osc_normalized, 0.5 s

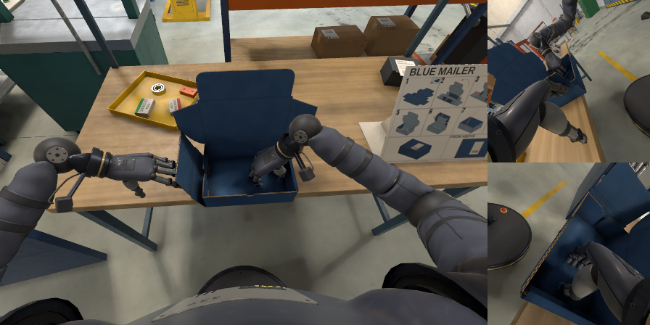R 420 -113 844, 0 -20 -98, 1 98 -20, 46, tips 15 17 124, 21 78 126, 4 78 125, -12 77 121, -27 80 109. L 387 194 913, 2 -24 -97, -5 97 -24, 96, tips 19 10 124, 21 -106 124, 4 -106 126, -13 -108 121, -30 -108 100. Base. Head -5 57. Camera 117 -5 1428, 54 -5 -84, -9 -100 0

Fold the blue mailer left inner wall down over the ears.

[0.000, 0.000, 0.000, 0.000, 0.000, 0.000, -0.02, 0.000, 0.000, 0.000, -0.001, -0.015, 0.002, 0.000, -0.006, 0.005, 0.000, 0.000, 0.000, 0.000, 0.000, 0.000, 0.000, 0.000, 0.000, 0.000, 0.000, 0.000, -0.19, 0.023, -0.280, 0.015, 0.000, 0.000, 0.000, 0.000, 0.011, 0.000, 0.000, 0.000, 0.000, 0.004, 0.011, 0.005, 0.000, 0.000, 0.000, 0.000, 0.000]
